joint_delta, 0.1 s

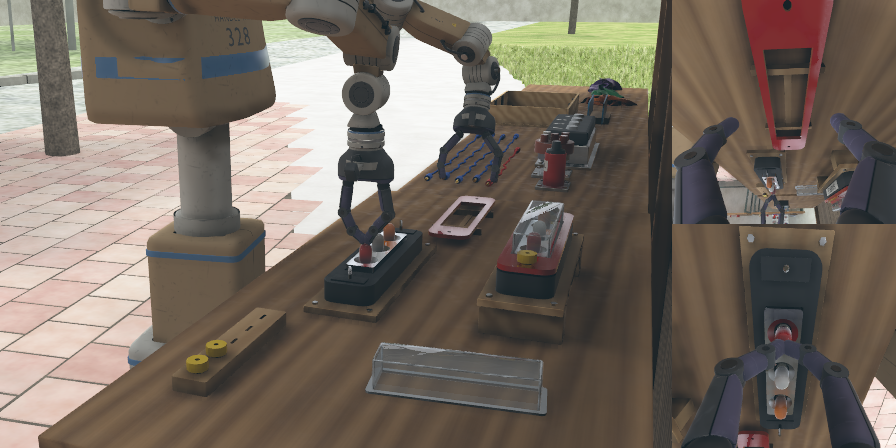R joints 89 15 -112 103 -68 -6 6, 337 -147 96, 0 0 -100, -99 16 0, 0, tips 0 -5 145, 0 4 145. L joints 85 28 -131 36 -50 53 -74, 480 351 98, -6 -40 -91, 99 -15 0, 98, tips 0 58 146, 0 -57 147. Torso joints 642. Base. Camera 546 -1359 476, -20 94 -28, 98 21 0

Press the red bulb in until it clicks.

R484496491480512490485500t500509495i500486493 L499496496494502505502501t500499500i500500500
